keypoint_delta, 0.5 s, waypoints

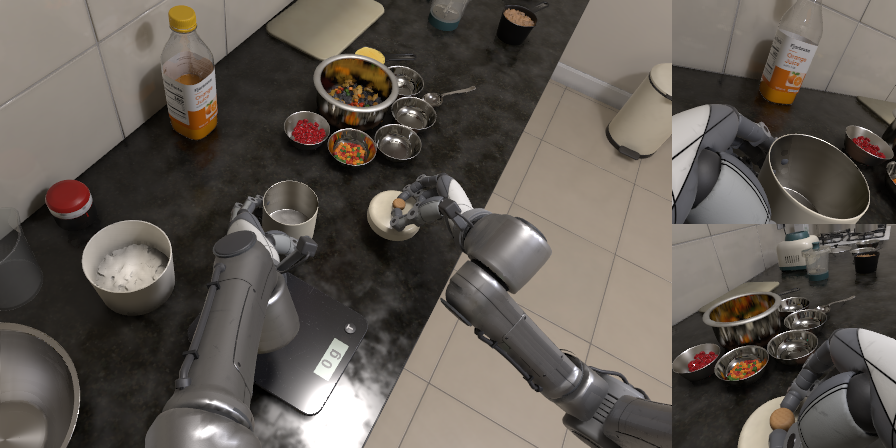R 189 652 498, -64 72 26, 37 -1 93, 6, tips 17 35 122, 18 68 123, 7 47 71, -11 44 63. L 11 685 472, 49 58 65, 80 -1 -60, 76, tips 11 -7 134, 25 -101 136, 6 -98 135, -11 -95 131. Camera 726, 11 81 57, 99 -14 0

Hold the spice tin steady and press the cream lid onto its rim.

R422425514496501461482501453t501513496i502487495m500501498r500502497 L500500500487500509511500491t501478499i499514501m500508499r500499500
